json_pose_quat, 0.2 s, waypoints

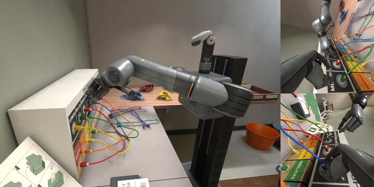R 711 -26 258, 67 -8 -73, 32 93 19, 13, tips 17 26 124, 25 66 125, 6 44 73, -13 40 66. L 693 147 333, 63 -17 -76, 5 98 -18, 12, tips 16 -27 123, 25 -66 125, 6 -43 75, -13 -40 67. Base. Camera 654 765 567, -26 -91 -33, -96 27 1
{"right": {"position": [0.711, -0.026, 0.258], "rotation": [0.364, 0.184, 0.913, 0.028], "gripper": 0.013, "thumb": [0.017, 0.026, 0.124], "index": [0.025, 0.066, 0.125], "middle": [0.006, 0.044, 0.073], "ring": [-0.013, 0.040, 0.066]}, "left": {"position": [0.693, 0.147, 0.333], "rotation": [0.334, -0.009, 0.938, -0.092], "gripper": 0.012, "thumb": [0.016, -0.027, 0.123], "index": [0.025, -0.066, 0.125], "middle": [0.006, -0.043, 0.075], "ring": [-0.013, -0.040, 0.067]}, "base": [0.000, 0.000, 0.000]}

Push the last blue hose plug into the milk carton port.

{"right": {"position": [0.701, -0.023, 0.263], "rotation": [0.364, 0.183, 0.913, 0.028], "thumb": [0.016, 0.027, 0.123], "middle": [0.006, 0.043, 0.075], "ring": [-0.013, 0.040, 0.067]}, "left": {"position": [0.694, 0.147, 0.333], "index": [0.025, -0.067, 0.125], "ring": [-0.013, -0.041, 0.066]}}
